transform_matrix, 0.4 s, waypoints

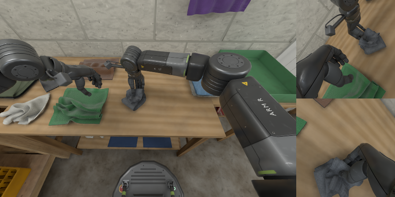R 523 79 806, -41 0 -91, 91 0 -41, 8, tips 15 27 125, 22 50 126, 2 50 127, -13 49 123, -28 49 110. L 443 231 924, 0 0 -100, -87 49 0, 36, tips 15 -21 125, 21 -72 126, 4 -72 125, -12 -72 122, -28 -74 109. Base. Head 0 46. Camera 143 2 1272, 59 0 -81, 0 -100 0
right matrix: 0.000 0.913 -0.408 0.523 1.000 0.001 0.001 0.079 0.001 -0.408 -0.913 0.806; gripper: 0.008; thumb: 0.015 0.027 0.125; index: 0.022 0.050 0.126; middle: 0.002 0.050 0.127; ring: -0.013 0.049 0.123; little: -0.028 0.049 0.110
left matrix: -0.494 -0.869 -0.001 0.443 -0.869 0.494 0.002 0.231 -0.002 0.002 -1.000 0.924; gripper: 0.036; thumb: 0.015 -0.021 0.125; index: 0.021 -0.072 0.126; middle: 0.004 -0.072 0.125; ring: -0.012 -0.072 0.122; little: -0.028 -0.074 0.109
base: 0.000 0.000 0.000
head: 0.001 0.799

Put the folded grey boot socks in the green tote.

right matrix: 0.000 0.805 -0.593 0.530 1.000 0.003 0.004 0.076 0.005 -0.593 -0.805 0.892; gripper: 0.000; thumb: 0.021 0.074 0.103; index: 0.018 0.026 0.113; middle: 0.005 0.036 0.119; ring: -0.013 0.047 0.122; little: -0.028 0.049 0.109
left matrix: -0.494 -0.869 0.000 0.443 -0.869 0.494 0.002 0.231 -0.002 0.001 -1.000 0.924; gripper: 0.035; thumb: 0.015 -0.022 0.125; middle: 0.004 -0.073 0.125; ring: -0.013 -0.072 0.122; little: -0.028 -0.075 0.109
head: -0.002 0.798
